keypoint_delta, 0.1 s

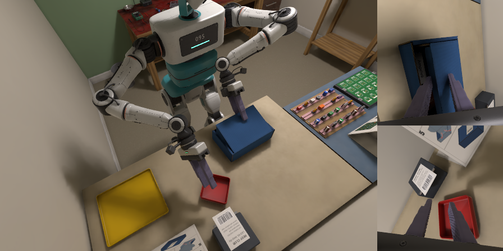R 3 717 244, 38 66 -65, -61 71 36, 38. L 176 719 556, 33 73 -60, 35 -68 -64, 36. Base. Camera 824, -8 80 59, 99 10 0

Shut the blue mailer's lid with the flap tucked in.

R514505456482491484514498505 L506487489495523510475528546 B500500500
